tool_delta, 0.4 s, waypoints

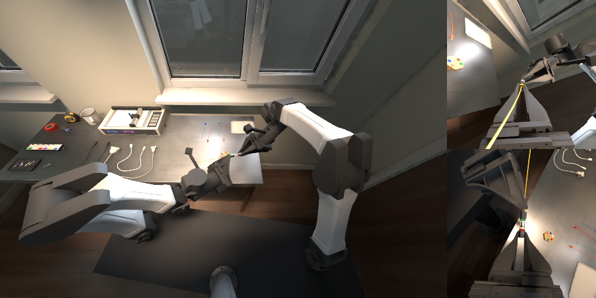R 73 506 341, -54 81 -20, -36 -1 93, 12. L 15 497 316, 75 18 63, 38 -91 -19, 8. Camera 716, 0 81 58, 100 0 0

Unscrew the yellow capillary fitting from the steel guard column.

R498500501488500496490 L500499501511500467492
